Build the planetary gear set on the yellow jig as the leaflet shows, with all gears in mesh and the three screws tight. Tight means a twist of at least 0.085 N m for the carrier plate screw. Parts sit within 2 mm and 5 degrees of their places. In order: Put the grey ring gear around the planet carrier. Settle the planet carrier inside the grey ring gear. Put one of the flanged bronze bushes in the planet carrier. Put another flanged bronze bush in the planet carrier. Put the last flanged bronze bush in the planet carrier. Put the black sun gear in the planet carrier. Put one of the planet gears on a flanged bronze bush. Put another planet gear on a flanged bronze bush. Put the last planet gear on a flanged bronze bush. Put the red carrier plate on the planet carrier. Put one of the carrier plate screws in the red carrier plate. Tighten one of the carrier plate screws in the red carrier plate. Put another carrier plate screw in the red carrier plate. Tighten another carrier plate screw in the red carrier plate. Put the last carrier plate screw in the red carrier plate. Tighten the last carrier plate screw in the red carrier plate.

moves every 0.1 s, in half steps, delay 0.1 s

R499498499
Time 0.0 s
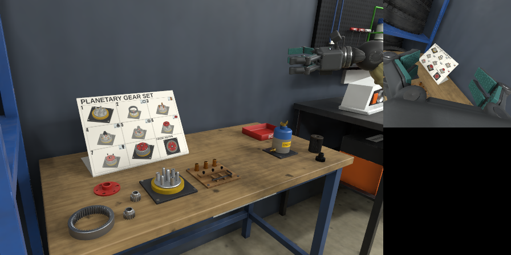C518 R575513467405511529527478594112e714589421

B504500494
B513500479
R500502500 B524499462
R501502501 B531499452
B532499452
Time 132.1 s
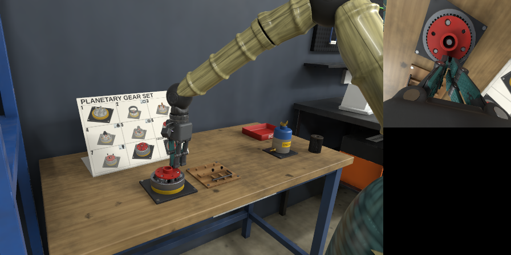C518 R487602456499600499452500588008e572476403

R501498496499518499506e489496486
R493498510500432500500
R491502520500394500500e549530578
R487502515500386500500e550538585
R481500510500386500500e543542578
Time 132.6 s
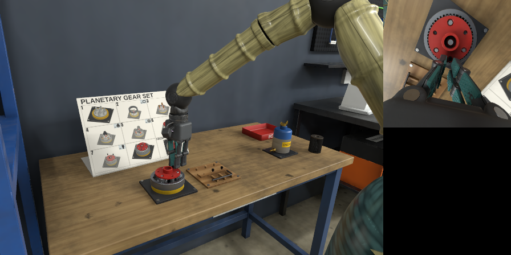C518 R486602458500600499422500563014e575478408

R480500505500386500500e534542570
R480500503500386500500e530544565
R482500498499402501486e525540554
R496500499499482501500e506508509
R511500500500570500500e483472463
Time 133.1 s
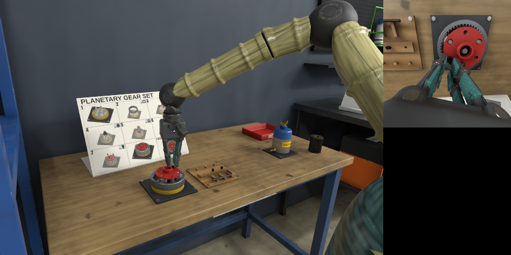C518 R481602459500600499404500474011e584489426

R520496497501608499500e474456439
R520496492501614499500e468454430
R520496489500616497500e460456425
R516496485499616499500e452460419
R513496482499614499500e449468416
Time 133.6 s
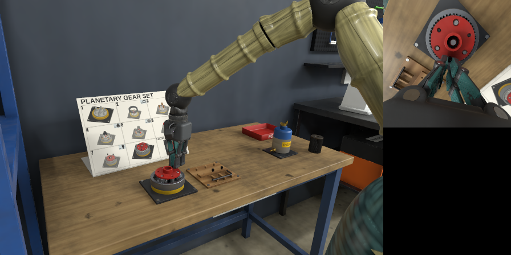C518 R487602457499600499434500575009e575477407

R509494480500608497500e447476420
R504494487500566497500e465486450
R500494494499522499500e488496481
hold
hold
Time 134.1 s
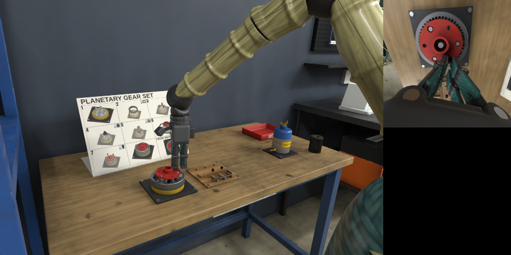C518 R488602455500600499480501598009e567474396

R497496506499452501510
R493496515500402503505e550518574
R488496517500386503500e558528586
R486500514500386500500e550536583
R481502510500386500500e541542577
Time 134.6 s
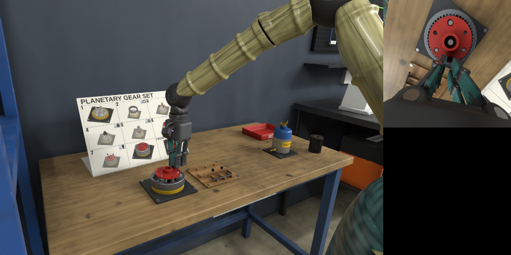C518 R486601458500600499422500563014e575478408

R480502505499386501500e537544573
R480502503499386501500e532546567
R482500498501402501486e523540553
R496500499500482500500
R513498499500570500500
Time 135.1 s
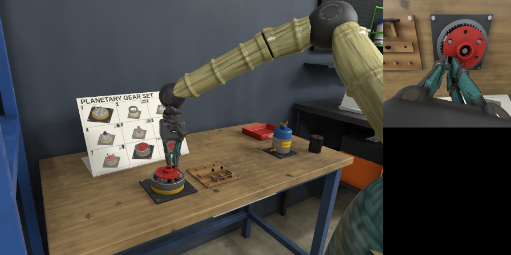C518 R481602459500600499404500473009e584489427

R520498497500608500500e474456439
R520498492500616500500e468456433
R519498488499616499500e461458426
R516498485500616497500e451462422
R513498482499614496500
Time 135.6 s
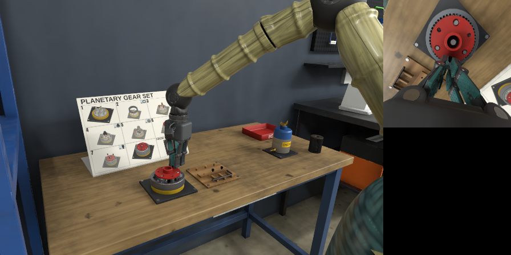C518 R486602458499600499426499568008e578480412

R507498482499598499510
R500498494499518499506
R494500511501432499500e530518551
R491502523500394500500e550532583
R488500517500386500500e548538581
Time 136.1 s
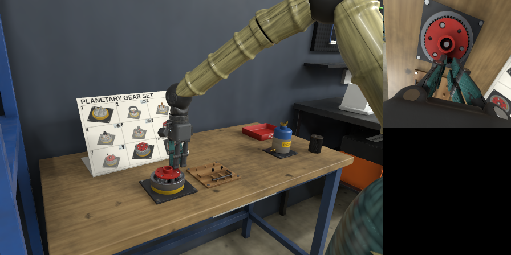C518 R487602457500600500438500578014e572476404

R480498508500386500500e540540575
R479500504500386500500e533544571
R480502503499386501500e530546565
R483502500499402501486e523540553
R497500497500484500500e506506509
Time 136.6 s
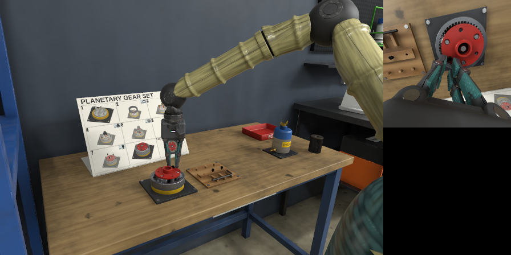C518 R482602459500600499403500474013e584490427

R511500497500570500500
R520498497501608499500e475456440
R520498492501614499500e467454432
R519498488499616499500e460456425
R516498485499616499500e453462420
